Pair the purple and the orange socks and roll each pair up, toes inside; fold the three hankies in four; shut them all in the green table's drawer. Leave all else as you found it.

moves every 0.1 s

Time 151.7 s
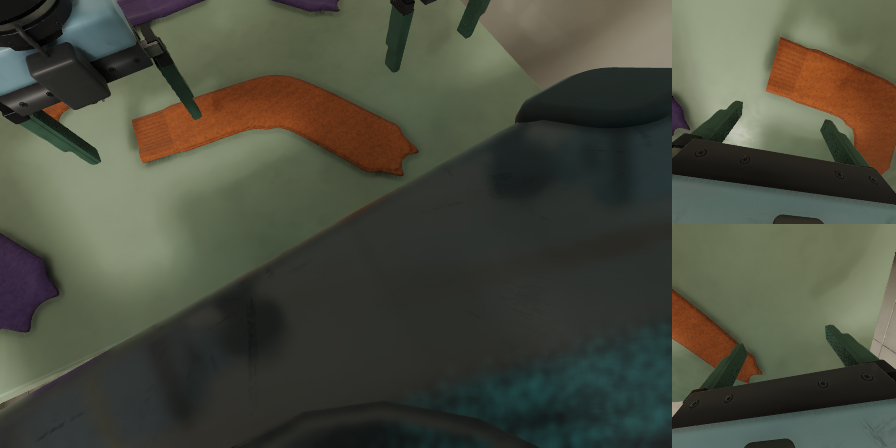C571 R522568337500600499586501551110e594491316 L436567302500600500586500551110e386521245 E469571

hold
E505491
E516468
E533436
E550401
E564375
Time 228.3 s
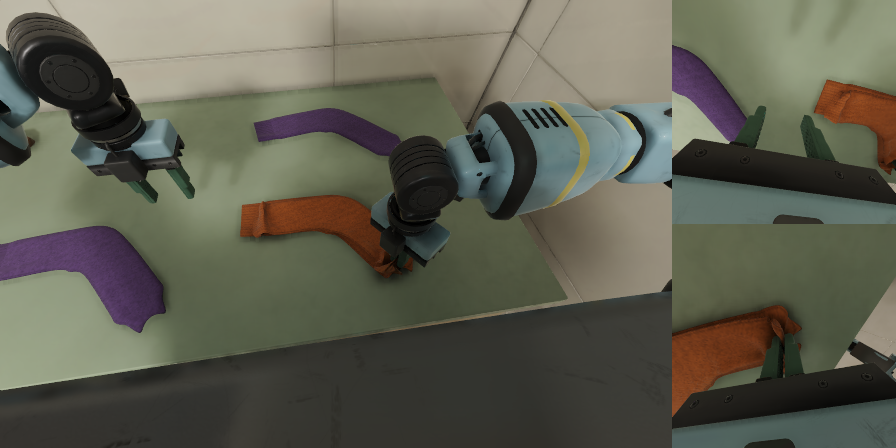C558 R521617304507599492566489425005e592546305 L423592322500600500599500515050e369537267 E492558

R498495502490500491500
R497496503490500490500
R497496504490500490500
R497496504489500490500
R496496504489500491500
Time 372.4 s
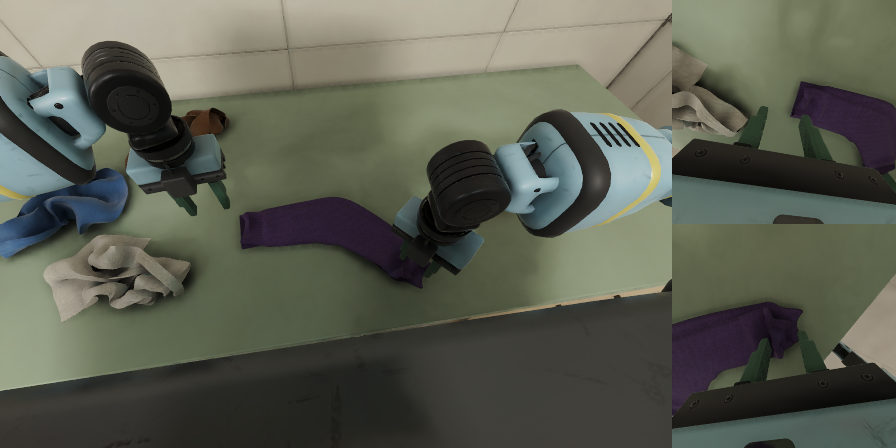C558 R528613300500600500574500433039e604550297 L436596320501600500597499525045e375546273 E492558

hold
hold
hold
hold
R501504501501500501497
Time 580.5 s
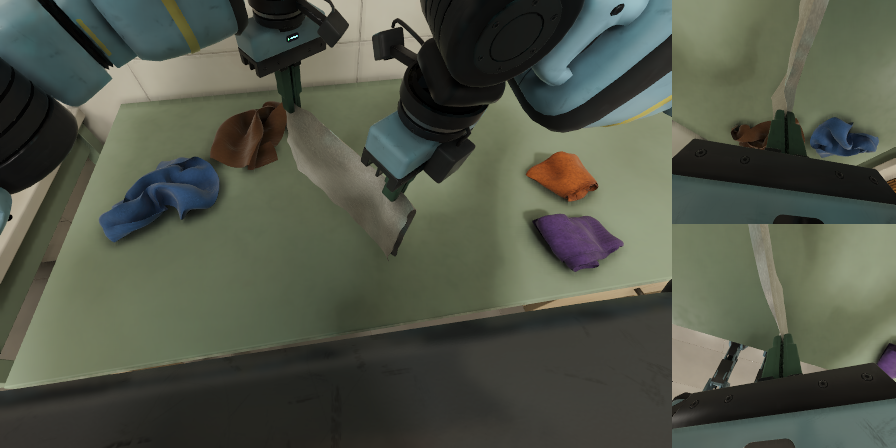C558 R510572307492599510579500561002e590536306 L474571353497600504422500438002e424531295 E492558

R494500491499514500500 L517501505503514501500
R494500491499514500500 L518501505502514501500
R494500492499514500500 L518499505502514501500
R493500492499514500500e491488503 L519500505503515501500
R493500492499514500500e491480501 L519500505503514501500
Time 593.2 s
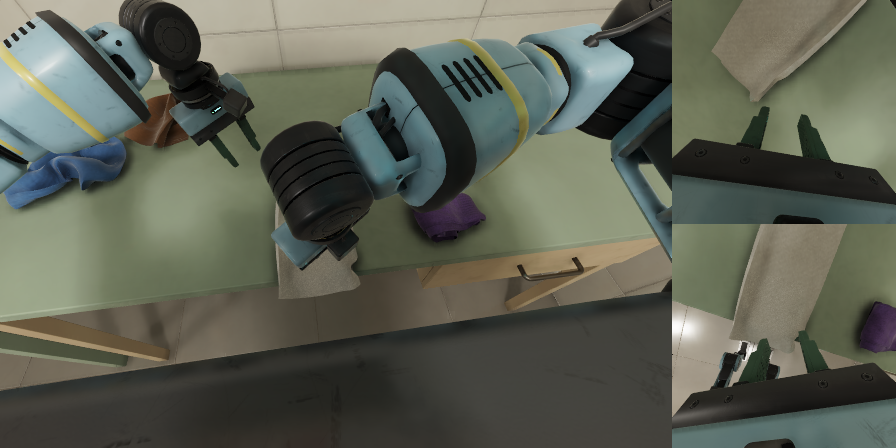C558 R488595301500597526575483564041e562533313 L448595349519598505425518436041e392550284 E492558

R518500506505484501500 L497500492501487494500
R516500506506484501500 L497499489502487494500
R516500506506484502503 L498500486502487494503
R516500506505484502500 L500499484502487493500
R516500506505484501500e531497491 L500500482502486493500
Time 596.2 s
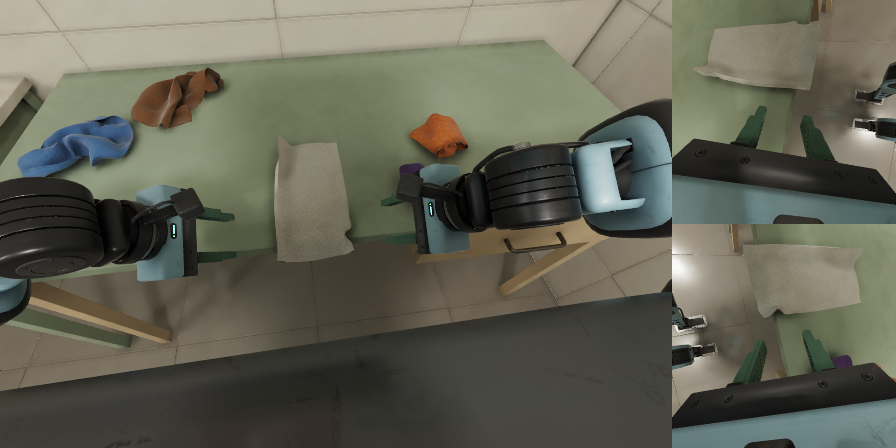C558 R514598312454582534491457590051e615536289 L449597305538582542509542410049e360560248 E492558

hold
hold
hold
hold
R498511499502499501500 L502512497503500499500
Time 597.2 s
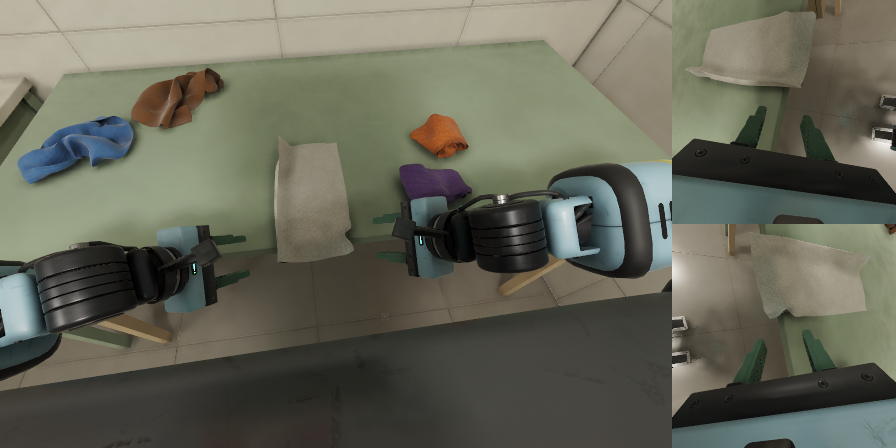C558 R512610311448575540488447584051e615547289 L451610302540575552511553416051e360568242 E492558

R497515498509499502500 L503516498509499500500
R497513500511500502500 L503513499511499501500
R497511500512500502500 L503511500513500501500
R497509500513500502503 L503510500513500502500
R497507500513500502500 L503509501513500502500
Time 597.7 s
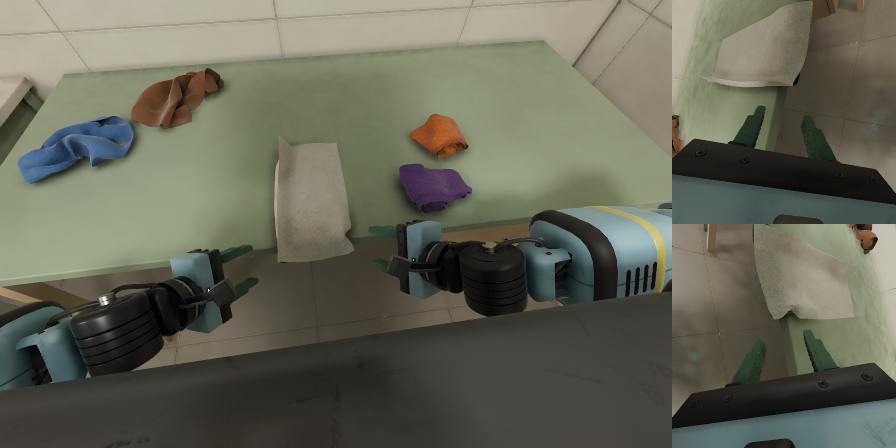C558 R510617310445564554490430571054e614558287 L453617302538563568510570429052e361577236 E492558

R498507500513500502500e498518495 L503507501513500502503
R498505500513500502500e498517495 L502505501513500502500
R497504500513500502500e497518495 L503505501513500502500
R497503500514501503500e497518495 L503504500513499502500
R497502500514500503504 L503502500514499502503
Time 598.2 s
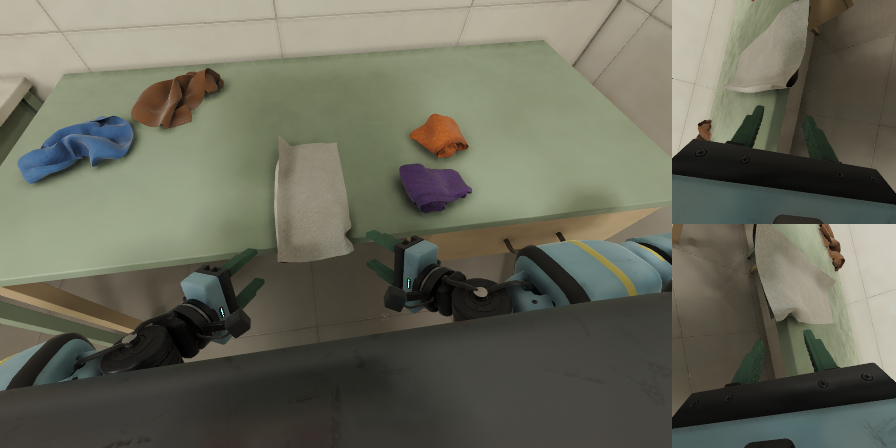C558 R509619310443546568493415552054e613568284 L455619302536547581507585448058e364585230 E492558

R497501499514500502500 L503501500515500502500
R497501499515500502500 L504501500515500502500e506512490
R497500499515500502500 L504500500514500502500
R497500499514500502500 L504500500514500502500
R497499498514501503500 L504499500515500502500
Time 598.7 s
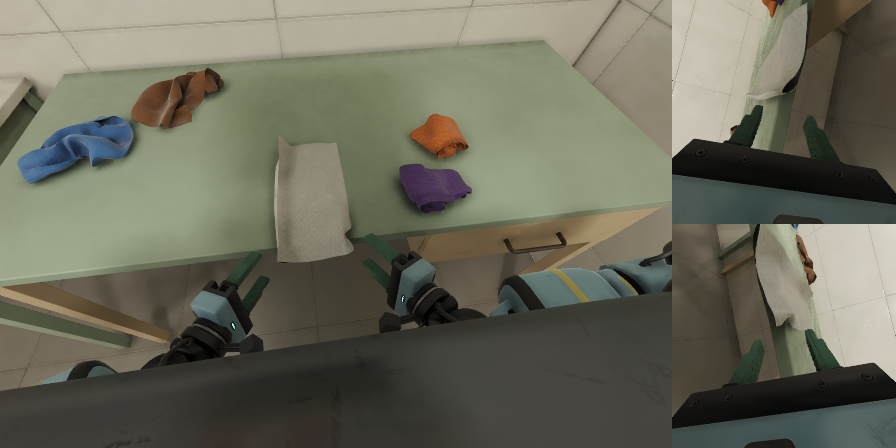C558 R507620309441525577496404527058e610577281 L457620302534525591504596473058e368591224 E492558

R497498498514501503503 L504498499514500502503
R497498499509500501500 L503498500509500501500
R499499500 L501500500
hold
hold
hold
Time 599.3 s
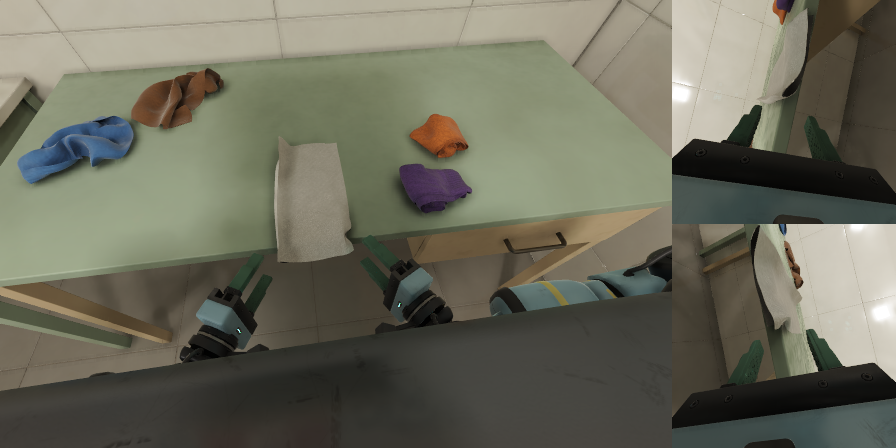C558 R506619309441515580497402517061e608581280 L458619302534515593502599483061e370595221 E492558

hold
R497502502500500500505 L503502503500500500505
R495504503500500500511 L506503506499500500511
R493505504 L507504507
R491503505 L507503507
R488501506 L510501509
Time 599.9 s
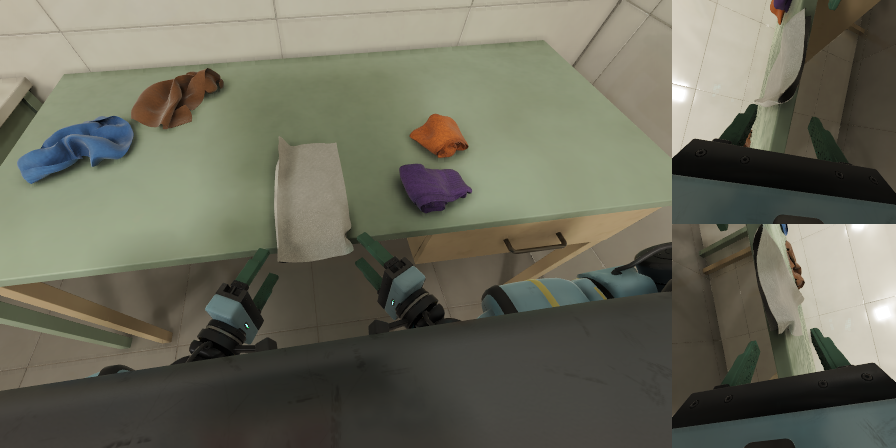C558 R504621311441515580497402517072e605583281 L461621305534516593502598482072e373597223 E492558

R486500507e487502510 L511500511
R484500508499500500500 L513500512
R483500507 L513501512
R486500506 L511500510
R491500504 L508499507
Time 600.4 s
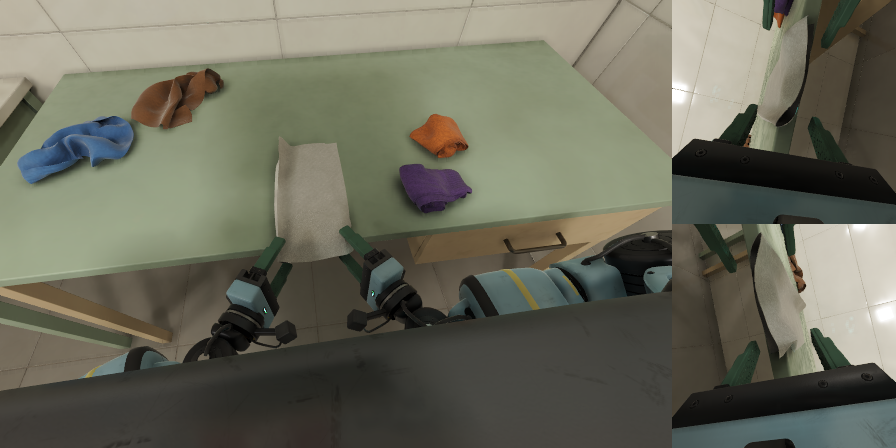C558 R496621314441516579497402518072e598585285 L467621311534516593502598482072e379601229 E492558

R495500502
L502500501
R500500500
R500500500500500500488 L500500500500500500488
hold
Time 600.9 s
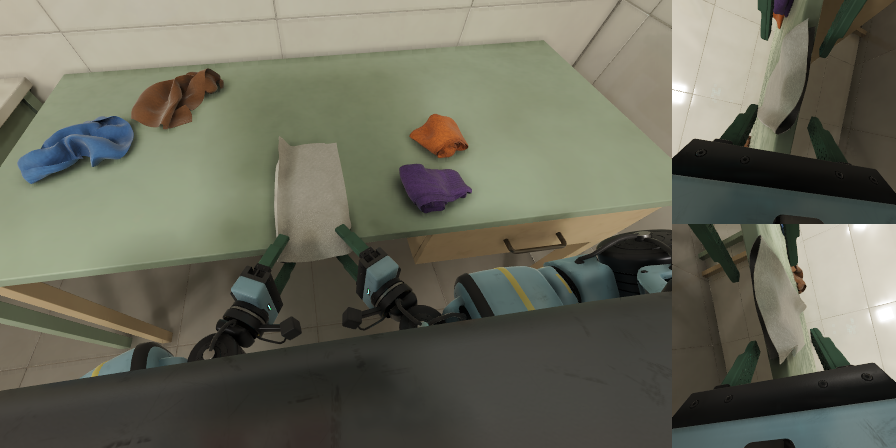C558 R494621315441516579498402518065e597585286 L468621312534516593502598482064e380602230 E492558

R500499500
L500500499
R500500500500500500487 L500500499500500500487
R501500499 L500499499
R501499498500500500488 L500499499500500500488
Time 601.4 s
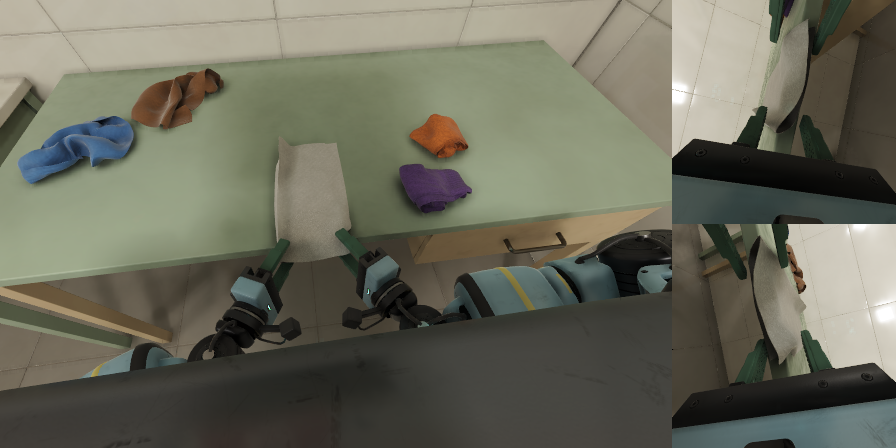C558 R494621315441516579498402518047e597585286 L468621311534516593502598482047e380602229 E492558

L500499499
R500499499500500500489 L500498499500500500489
R500498499 L500498499
R500498499500500500490 L500498499500500500488
R500498499500500500490 L500498499
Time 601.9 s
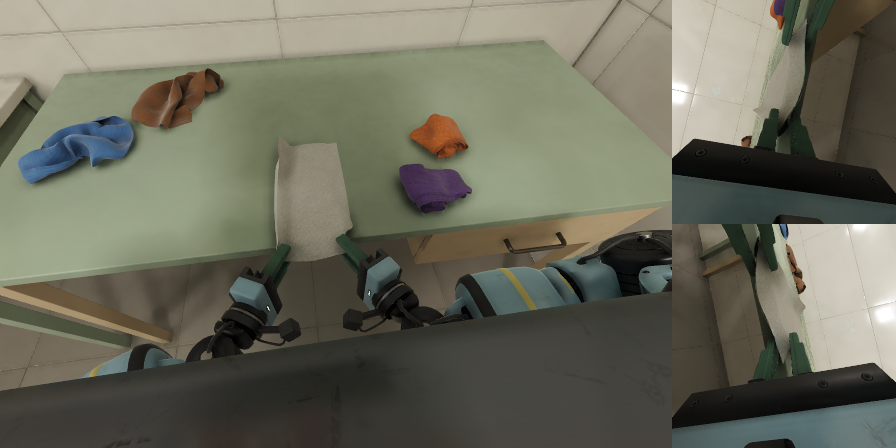C558 R494620314441516579497402518014e598585286 L468620311534516593502598482011e380602229 E492558

R500498499500500500497
L501499499
hold
hold
R500500500500500500495 L500500500500500500494
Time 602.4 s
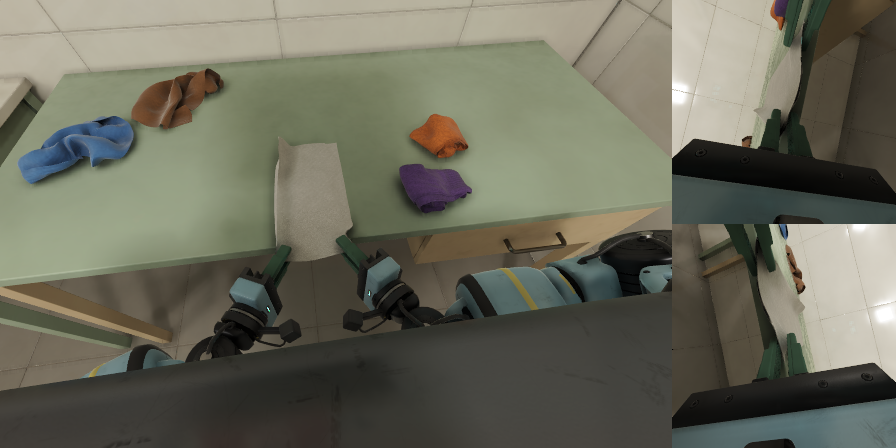C558 R494619314441516579497402518011e598585285 L468619310534516593502598482011e380602229 E492558

R500499500500500500495 L500500500500500500494
L500499500500500500494
hold
hold
hold
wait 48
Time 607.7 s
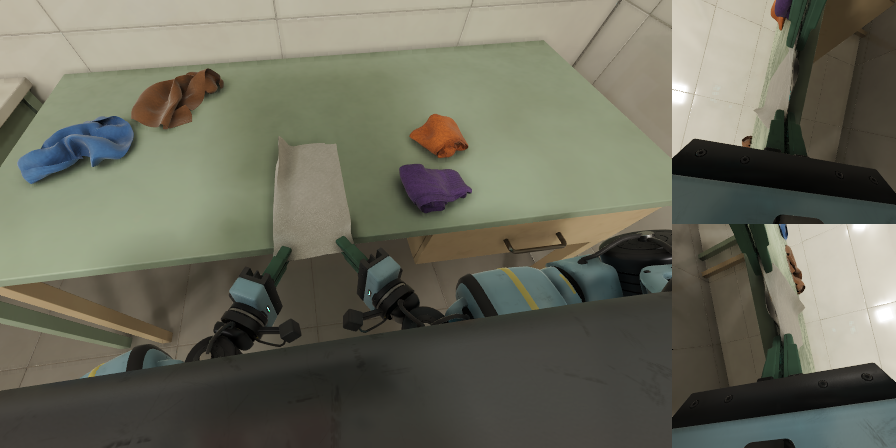C558 R494619314441516579497402518002e598585286 L469619310534516593502598482003e380602229 E492558

R500496502498500500500 L499496502498500500500e497496507
R500491505495500500500 L499492505495500499500
R499488508493500499500 L499488507493500499500
R499487509492500499500e502484511 L498487509493500499500
R498486511490500498500e502479513 L497486512490500499500
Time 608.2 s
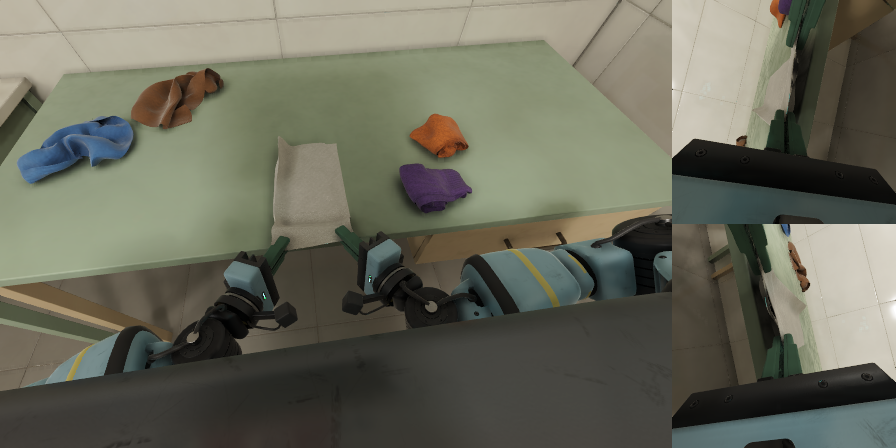C558 R494614317442525577497404529002e599580289 L468614314535525590504596472003e378598235 E492558

R498486514487500498500e502476513 L498486514487500498500
R498485517486499498500e502473514 L498484516486500498500
R498484518486499497500e501470515 L498484518485500498500
R498481518485500497500e500467515 L497481519485501498500
R498480517485500498500e499466514 L497480518485501498500
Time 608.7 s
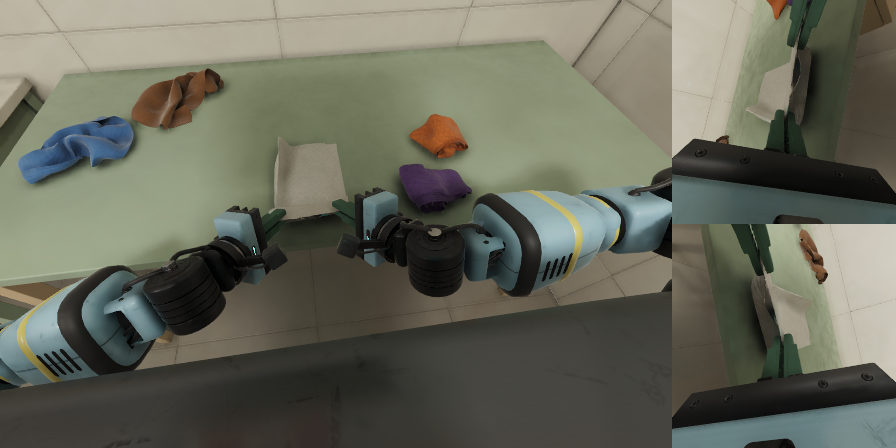C558 R493606326443544569493413550002e599566296 L467606322536544582507587451003e376588249 E492558

R498481515484500498500 L498481516484500498500
R499481514484500497500 L498480514484500498500
R499478513484500497500 L498477513484500498500
R499478512484500497500 L498477512484500498500
R499477509484500497500 L498476510484500498500
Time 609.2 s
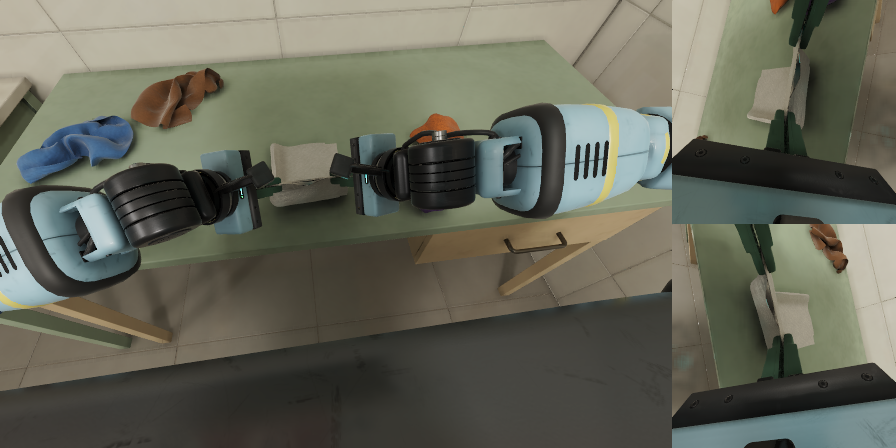C558 R492592334445566552490433574002e598547302 L465593331538566565510567426003e376574263 E492558

R499477506484500497500 L499476507484500498500
R500475503485500497500e495467503 L500475504485500498500
R501474501486500498500e496471501 L500474502486500498500
R501474500486499498500e496474500 L500473500487500498500
R501474499486499498500 L500473500487500498500
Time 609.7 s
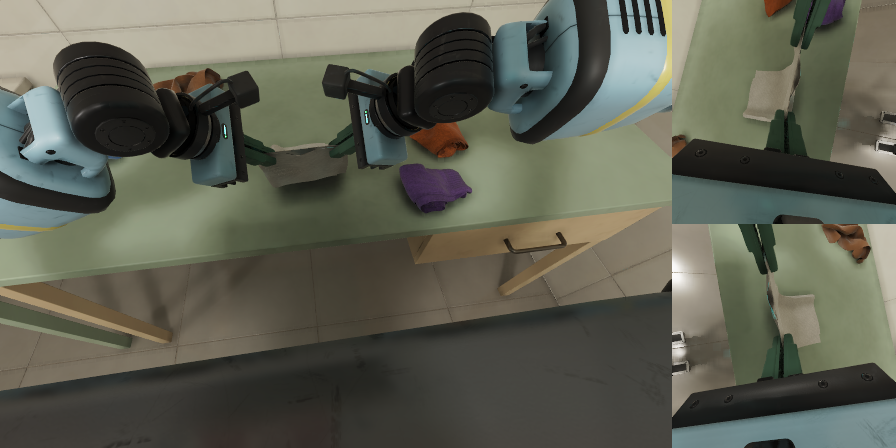C558 R492579336448579532487455588002e596531303 L465579332541579546513545412003e379563272 E492558

R500473498487500498500 L500473499487500498500
R501474497487500498500 L500473498487500499500
R501472495488500498500 L500472496488501499500
R501471492488500498500 L501471493489501499500
R502471489489500498500 L501471490490500499500
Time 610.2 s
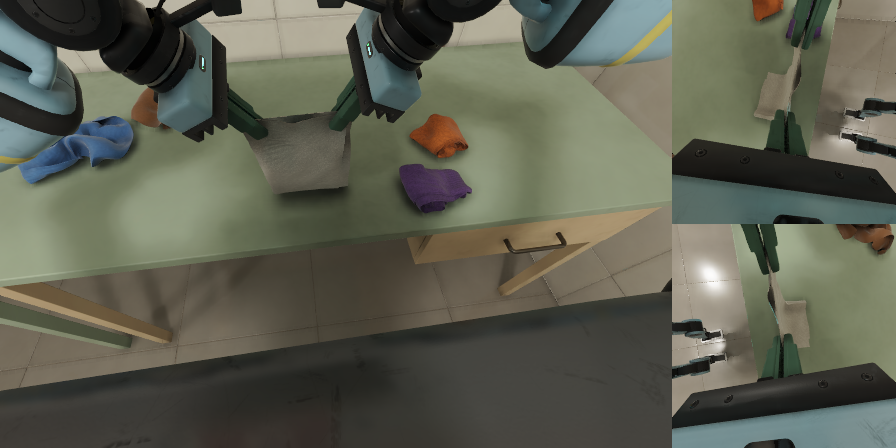C558 R492565334450585516486475596002e592523303 L466565331543585529513526404003e383553279 E492558

R503472487490500498500 L501472488490499499500
R502474486490500498500e497486498 L501474487490500498500
R502477486491500499500 L502476486490500498500e504484505
R502479486493500499500 L501479486492500499500
R503481487495500499500 L501481487495500500500
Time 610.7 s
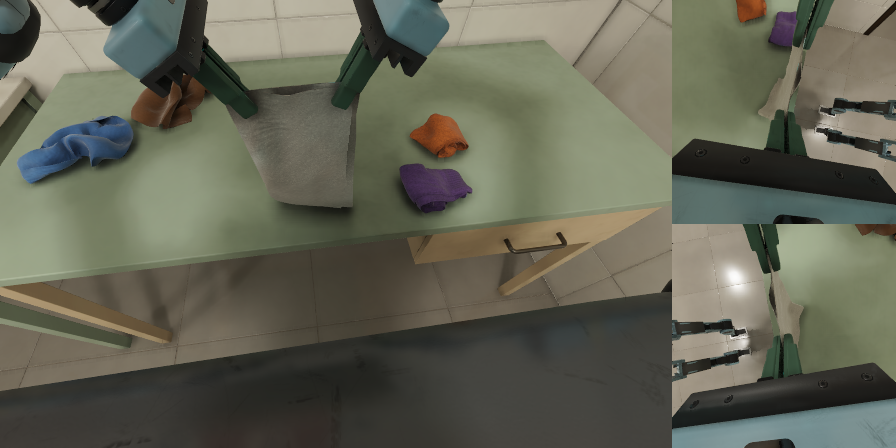C558 R493551327452588501486491599002e591517302 L467551323546588514514508401003e386544282 E492558

R503484487496500499500 L502484487496500500500
R503485487496500499500 L502485486496500500500
R503489486496500499500 L501488486496500500500
R503493487496500499500 L501492487496500500500
R502496488 L501497488
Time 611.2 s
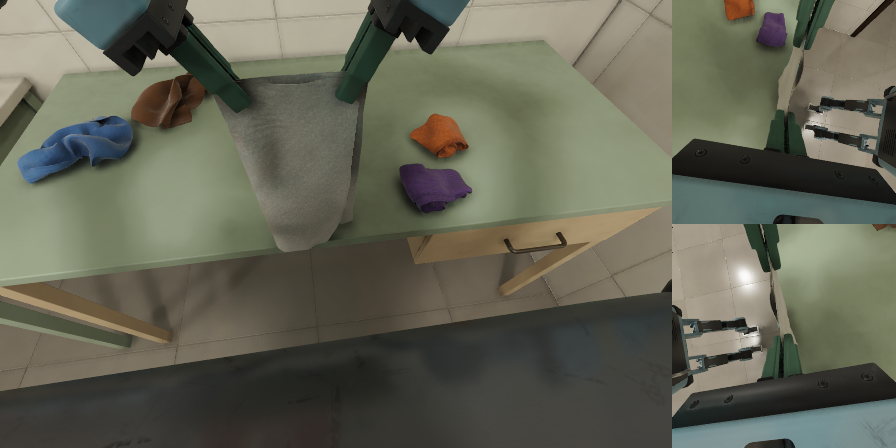C558 R494544319453588494486500599002e591514302 L468544316546588507514500401003e387540283 E492558

R502499490 L501500489
R502500490 L501501490
R502501491 L501500491
R502501491 L500500491
R502501492e503496497 L500500492
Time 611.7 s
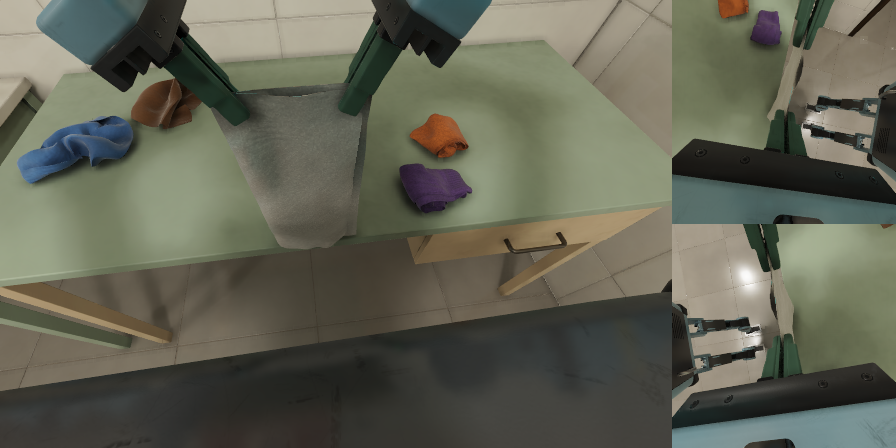C558 R495544314453588493486500599002e593514301 L468544310546589507514500401003e386540282 E492558

R502500495 L500501495
hold
hold
hold
hold
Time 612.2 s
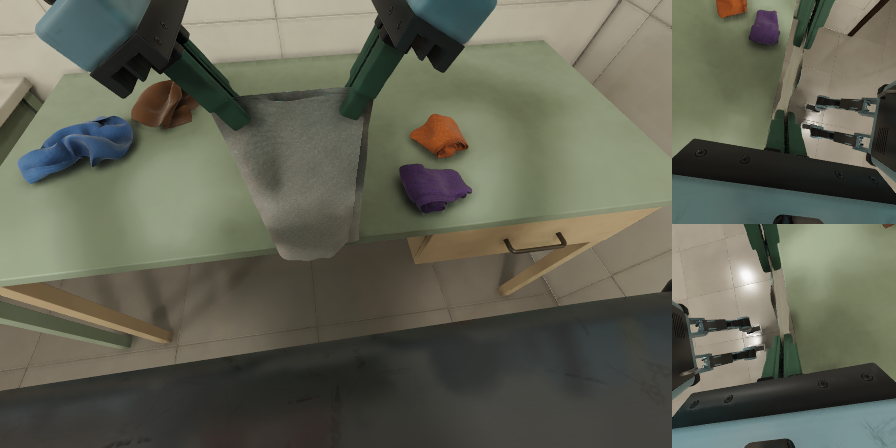C558 R495544313453588493486500599002e593513300 L469544310546588507514500401003e386541282 E492558

hold
hold
hold
hold
hold
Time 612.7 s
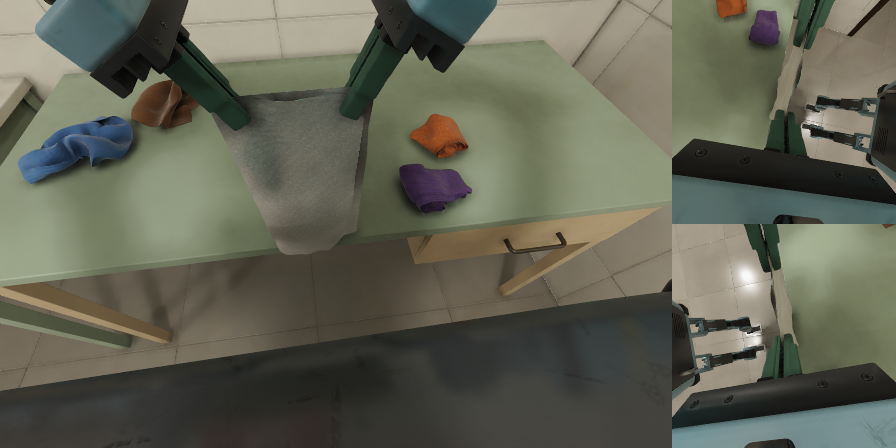C558 R495544313453588493486500599002e593513300 L469544310546588507514500401003e386541282 E492558

hold
hold
hold
hold
hold
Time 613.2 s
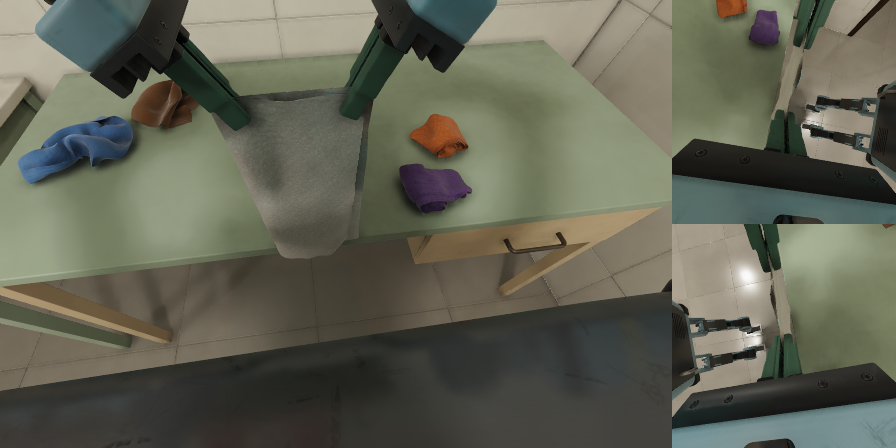C558 R495544313453588493486500599002e593513300 L469544310546588507514500401003e386541282 E492558

hold
hold
hold
hold
hold
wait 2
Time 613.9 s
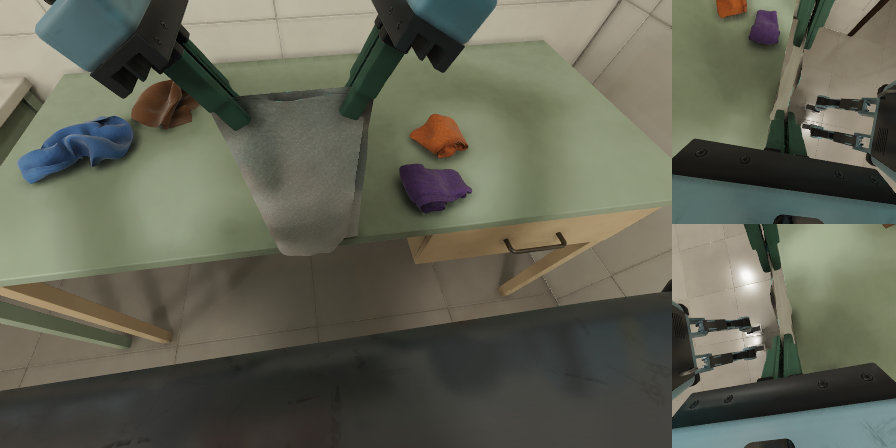C558 R495544313453588493486500599002e593513300 L469544310546588507514500401003e386541282 E492558

R501502498 L500501497
R500504495 L501503493
R500505493 L501505492500500499500
R500506493 L501506493
R500507495 L501507495
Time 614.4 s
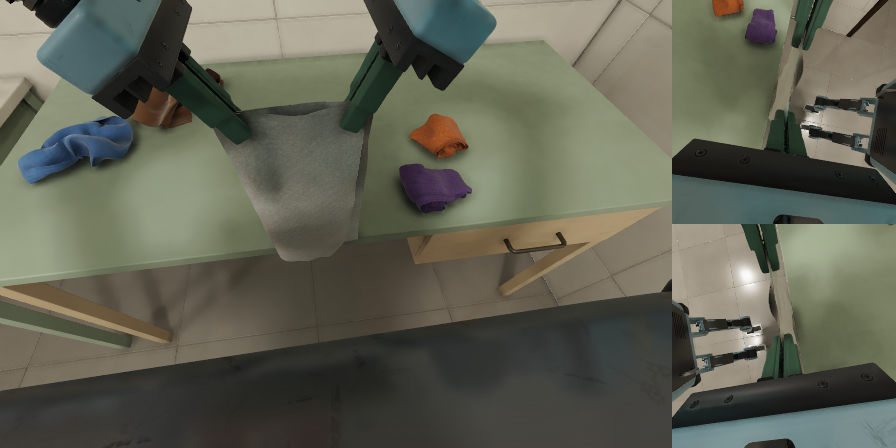C558 R495546310453588493486500599002e594513300 L469546306547588507514500401003e385542281 E492558

R500509496 L502508496
R500511498 L502510497
R500513498 L501513498
R500516498 L500516499
R500518499 L500518499
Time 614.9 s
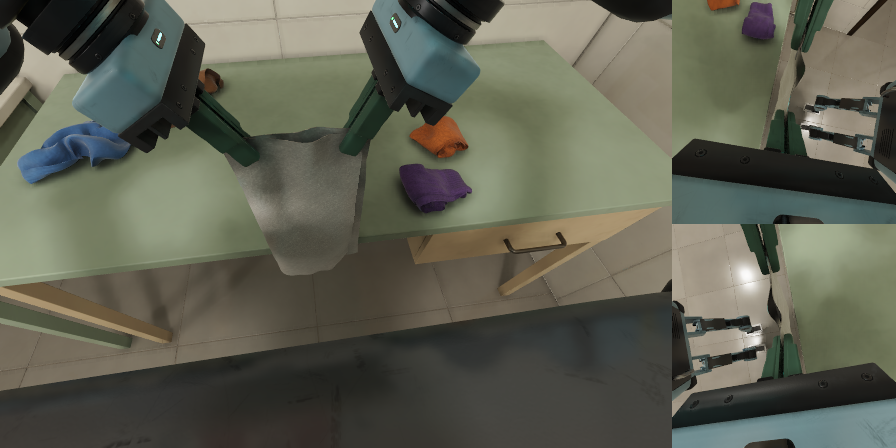C558 R495553309453588493486500599002e595517300 L470553305547588507514500401003e384546280 E492558

R501518499e502505500 L500518499
R501517499 L500517499
R500513500500501500500 L500514499
R499508500 L500509500
R499504503500500500500 L499504503
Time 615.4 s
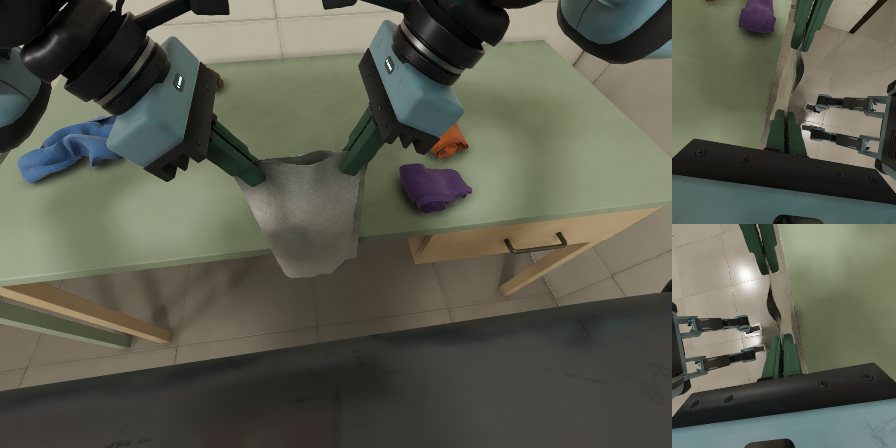C558 R495560308453588494486500599002e596519300 L470560305547588507514500401003e382551278 E492558

R499501507 L499501507
R499499513 L498499512
R498498517 L498499517
R497498520 L497499521
R496499522 L497499523
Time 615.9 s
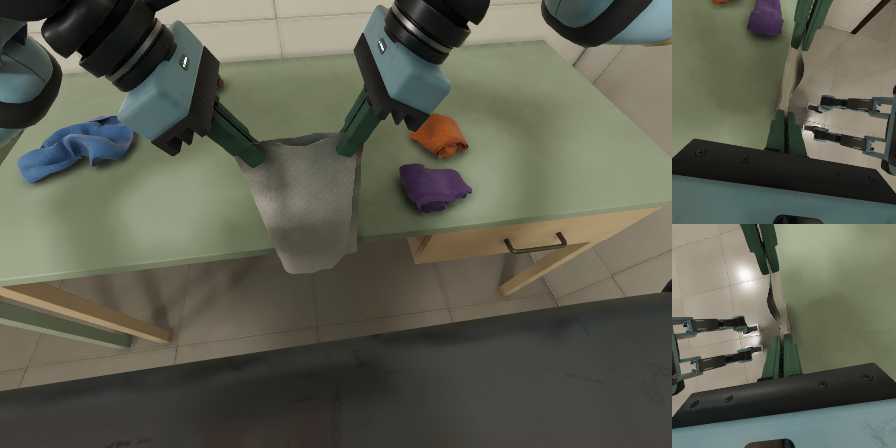C558 R494560316453588494486500599002e594520302 L469560312547588506514500401003e384551279 E492558

R496499522e492500504 L497499522
R497499521e492499504 L497499521e505495504
R497500519e492500504 L497500520e504495503
R497502518 L498501519
R497504518 L498504518
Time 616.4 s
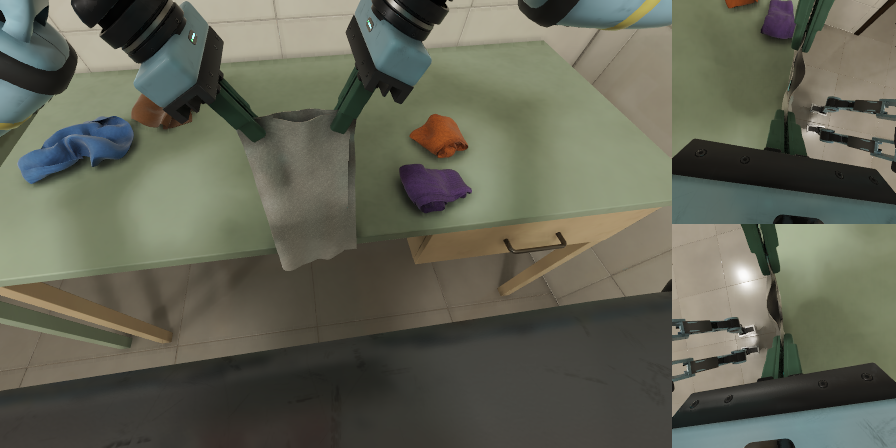C558 R492560327454588494486500599002e589521304 L467560323547588506514500401003e386549281 E492558

R497505518 L498505518
R497506518 L497507517
R498507518 L497508517
R498508516500500500500 L498508517
R498508515 L498508516
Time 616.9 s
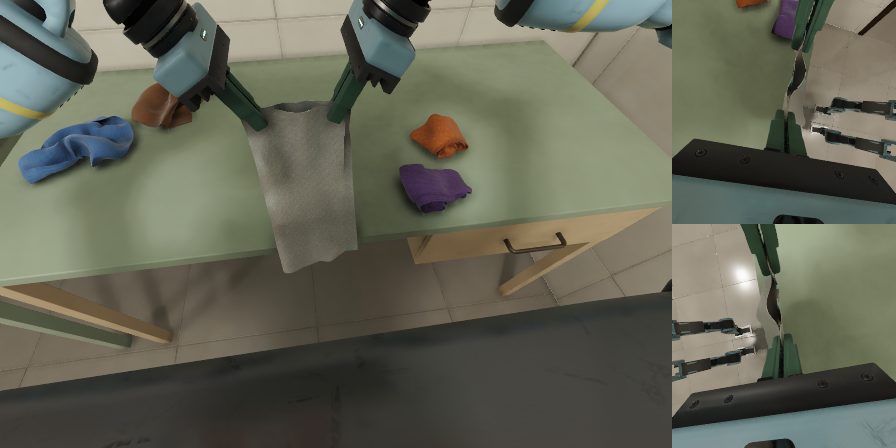C558 R491564337454588494486500599002e585524307 L466564333547588506514500401003e389550283 E492558

R498509515 L498509515
R497510515e493504503 L498510514
R497511514e492502503 L498511514
R498511513 L498512514
R498512512 L499513512
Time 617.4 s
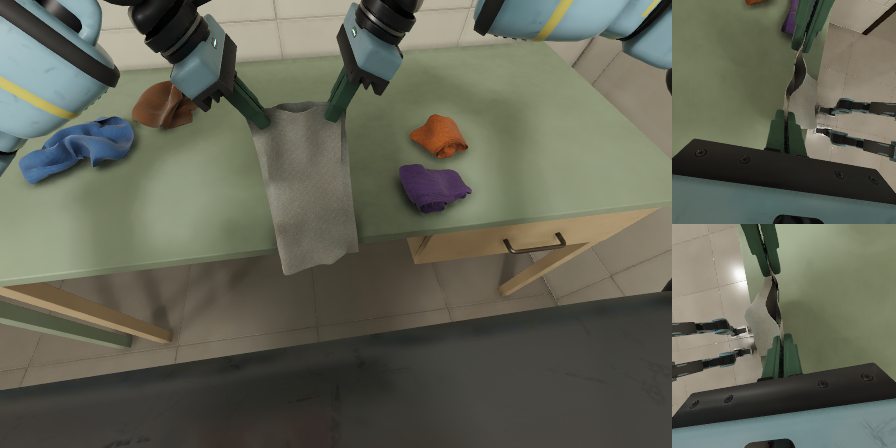C558 R490570344454588494486500599002e581527309 L465569340547588506514500401003e392552284 E492558

R499515510 L499515509
R499514508501500501500 L499514508502500500500
R499514507503500501500 L499514507504500500500
R499514506504500501500 L499514506504499501500
R499515505504500500500 L499515505504499501500
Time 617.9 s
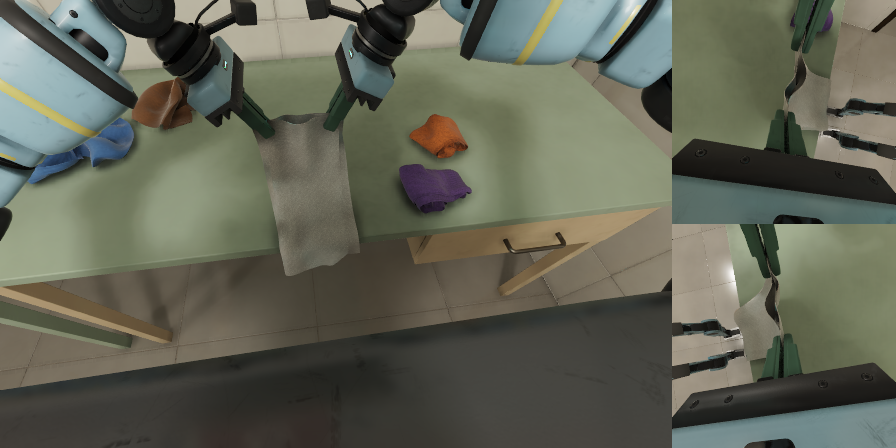C558 R489578349453588497486496599002e580532309 L464578345546588511514504401003e393556284 E492558

R500516505504500500500 L499516505504500501500
R499515503504500501500 L500515503504500500500
R500509502 L500510502502500500500
hold
R500500500
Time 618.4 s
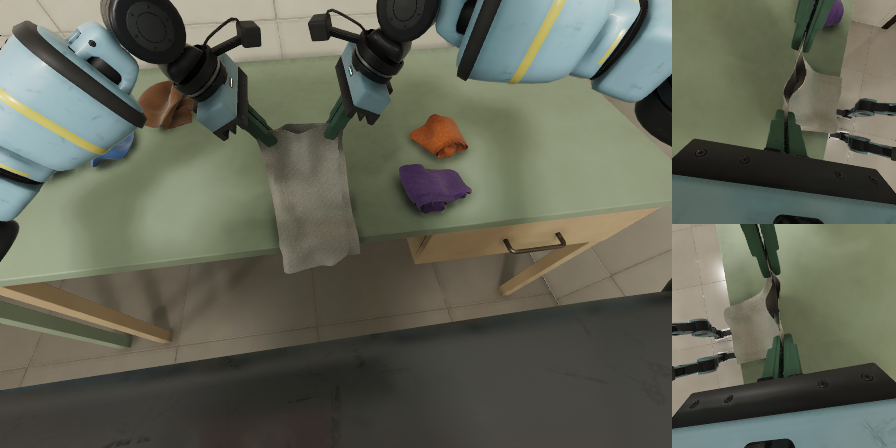C558 R489583350452588501486491599002e581534309 L464583346546588514514509401003e392559283 E492558

hold
hold
hold
hold
hold
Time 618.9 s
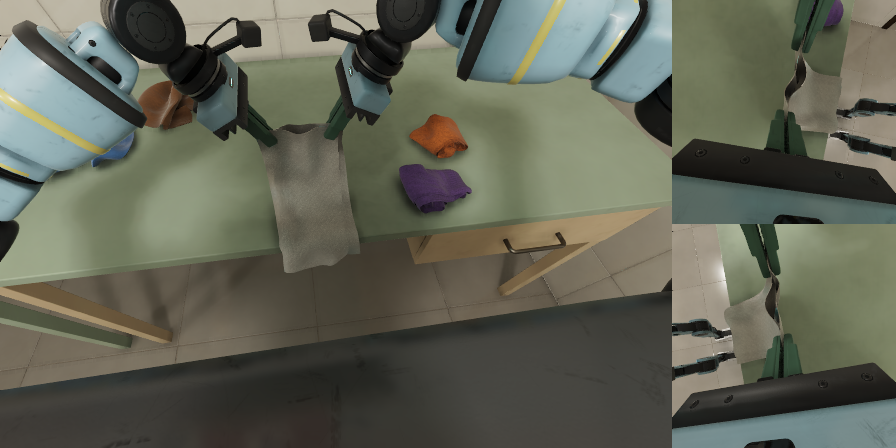C558 R489583350452588501486491599002e581535309 L464583346546588514514509401003e392559283 E492558

R499501505499500500500 L499501505499500500500
R498503510498500499500 L499503511498500500500
R497504513497500499500e488499503 L498504515498500500500
R498504513 L498503515498500500500
R498503512498500500500 L498503513498500500500
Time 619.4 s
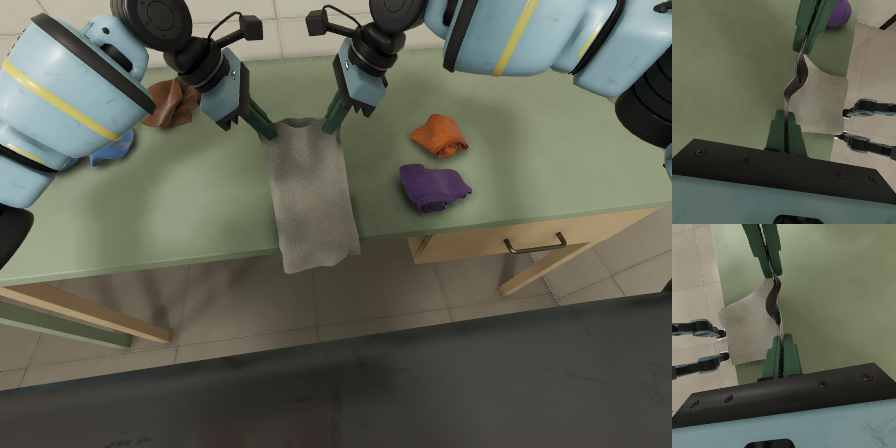C558 R488584355453588498486494599002e577534310 L463584351546588511514506401003e396558285 E492558

R498503511497500500500 L498503513498500500500
R498503512 L498504514498500500500
R497503513498500499500 L498504514498500500500
R497503513498500499500 L499503514498500500500
R498503511498500500500 L498503513498500499500
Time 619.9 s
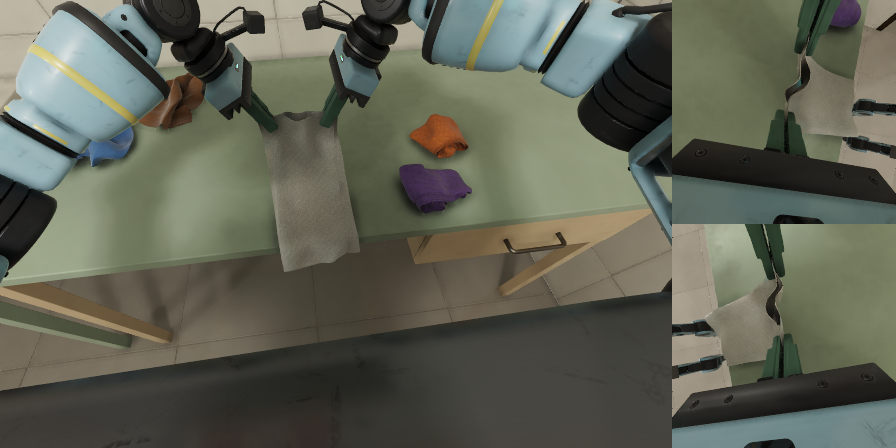C558 R487586362454588494486499599002e569537312 L462586359546588507513501401003e402556288 E492558

R499502507 L499502508
hold
R500500500
hold
hold
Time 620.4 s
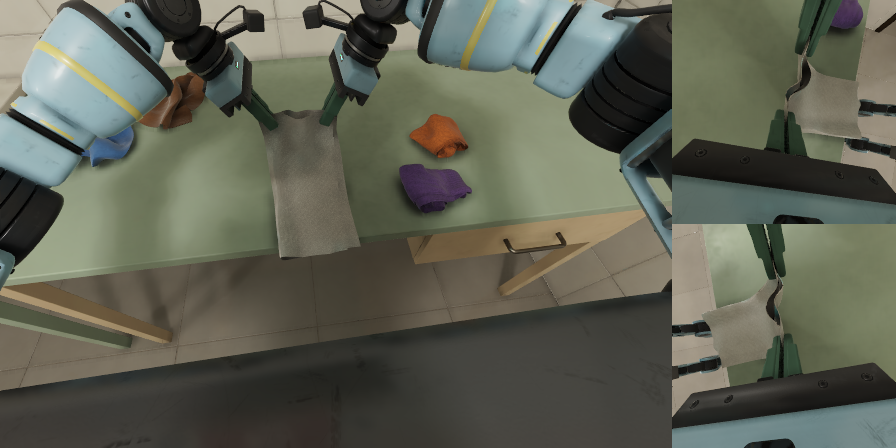C558 R487587363454588494486500599002e567537312 L462586361547588507514500401003e404555289 E492558

hold
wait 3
R500500500499500500500
R501500497501500500500 L500500497501500501500
R502500491503500500500 L501500489503499501500e485503494
R504500485505500501500 L502500482505499501500
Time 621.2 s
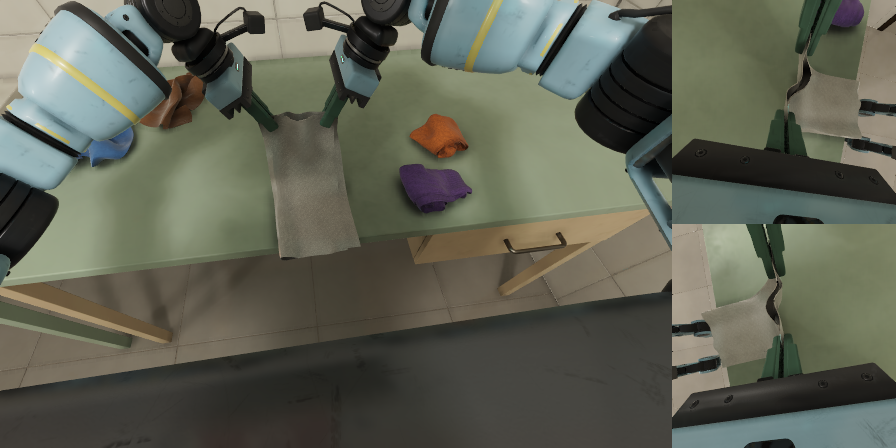C558 R487587361454588495486498599002e570537312 L462586359546588509514503401003e401556288 E492558

R504499483506500501500 L502500480506500501500
R504499482506500501500e522493495 L503500480506500501500
R503500482506500501500 L503500480506500501500
R504501483508500501500 L502502481507500501500
R504502484510500501500 L502503482509500501500
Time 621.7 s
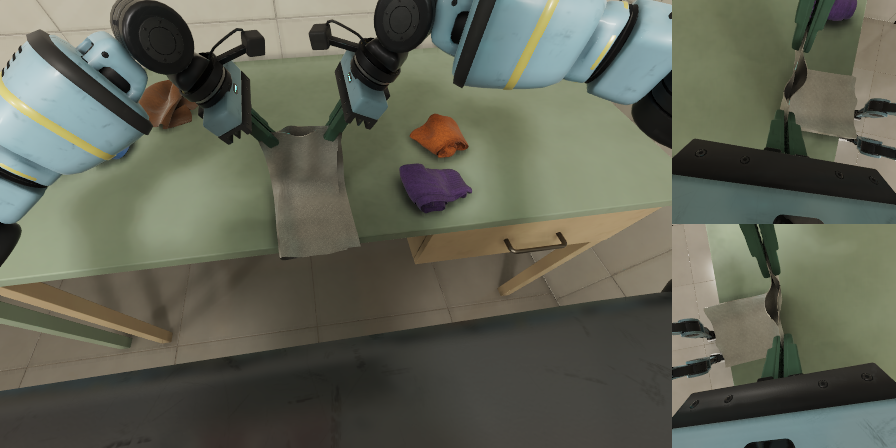C558 R489586353452588505486487598002e582534309 L464586349544588518514513402003e391560282 E492558

R504505483511500501500 L503505482511500502500
R503507482512500502500 L503507482512500502500
R503509483512500502500 L503509482512500501500
R503510483512500502500 L503509482512500501500
R503511483513500502500 L503510482512500502500
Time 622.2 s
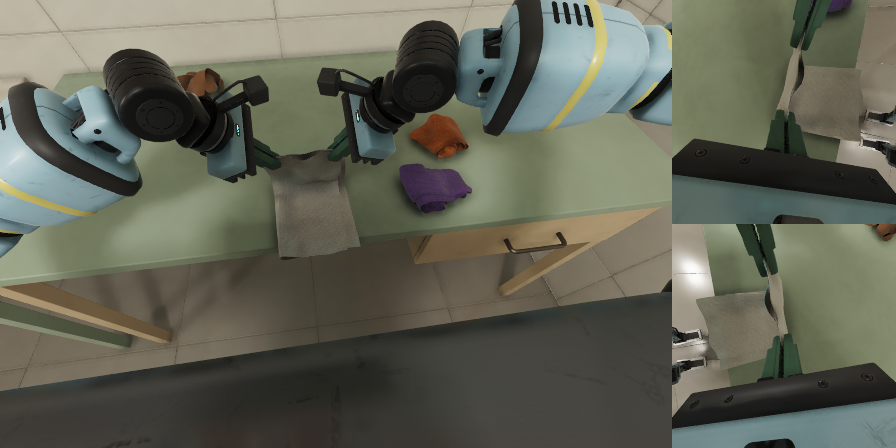C558 R491590342450583525487464592002e591535305 L465590338541582539514537408003e382566274 E492558

R503511483513500502500 L503512483513501502500
R503512483514500502500e510509495 L503513483514501502500e489511484
R502513483514500502500 L503514482514500502500
R503514484514500502500 L503514483513500502500
R503514484514500502500 L503515483513500502500
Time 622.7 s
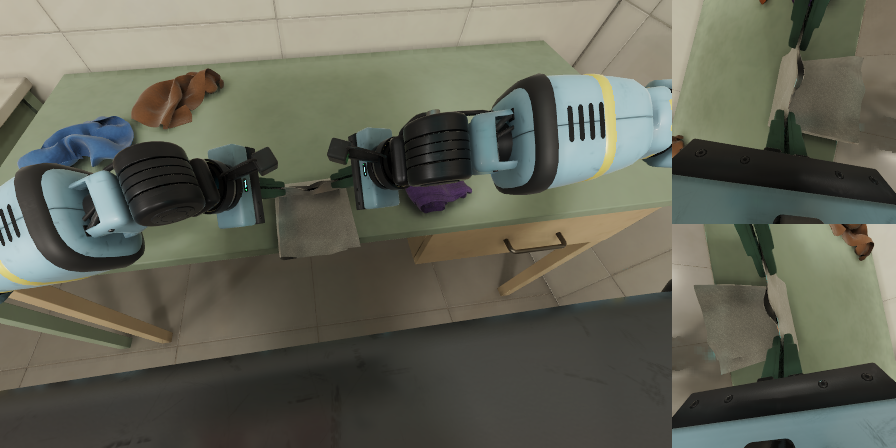C558 R493597333447572544488442581002e597542303 L467597329539572558511559420003e377573265 E492558

R503513485514500503500 L503514484513500502500
R502513486514500503500 L502513485513500502500
R502513486513500502500 L503514485513500502500
R502513487513500502500 L502513486513500502500
R502512488513500502500 L502513487512500502500
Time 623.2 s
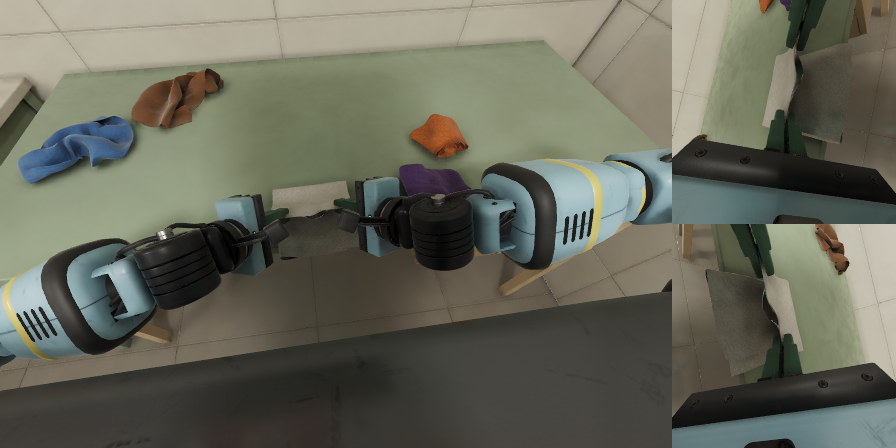C558 R494604325444559559491425566002e599557299 L468604321537559572509575434003e376583255 E492558

R502511488512500502500 L502512489512500501500
R502510489511500502500 L502511490512500501500
R502510491510500502500e499518493 L502510490510500501500
R502510492509500501500 L502510491508500501500
R502508493508500501500 L501509493508499501500e502509489
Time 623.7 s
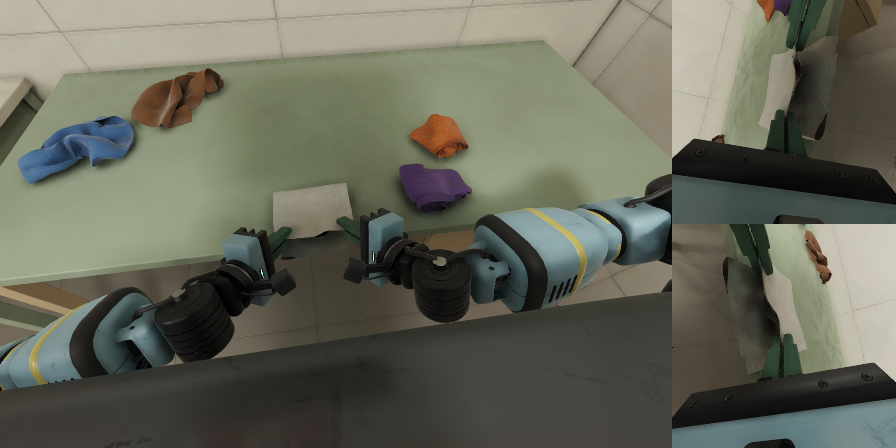C558 R495610319443544569493413549002e600568295 L469610315536544583507587451003e377592246 E492558

R501508493508501501500 L501508493508499502500e502508489
R501507494508501501500 L501507494508500501500e502509488
R501505495506500501500 L501506496506500501500
R501503498 L501504498503500501500
R500501500501500500500 L501500499
